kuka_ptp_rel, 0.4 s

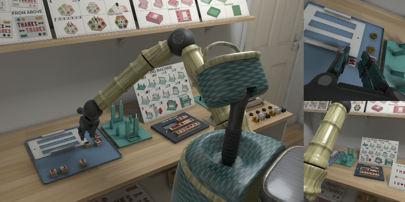R joints 133 12 33 104 -90 -43 -82, 838 -74 85, 51 -14 -85, -26 -97 0, 35. Torso joints 528. Camera -225 672 914, 58 -68 -45, -75 -66 3

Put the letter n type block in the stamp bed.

PTP_REL {A1 -0.31, A2 -0.10, A3 -0.28, A4 0.06, A5 -0.59, A6 0.62, A7 -0.04}
